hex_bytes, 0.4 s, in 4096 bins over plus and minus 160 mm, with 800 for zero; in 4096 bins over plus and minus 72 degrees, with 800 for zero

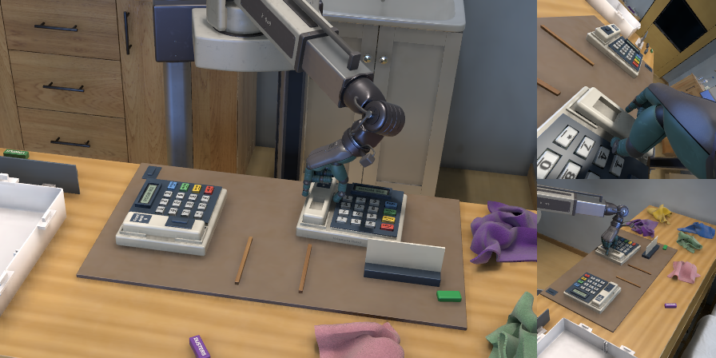R 143 962 1433, -1 100 1, -97 -1 24, 31, tips 15 13 122, 15 82 123, 7 35 80, -9 31 75, -18 32 68. Base. Camera 1025, 2 54 84, 100 -3 0

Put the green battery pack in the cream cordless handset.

7FC8047BE800800800A2E7FF7E58008018127FF80180B824802805814800800800800800800
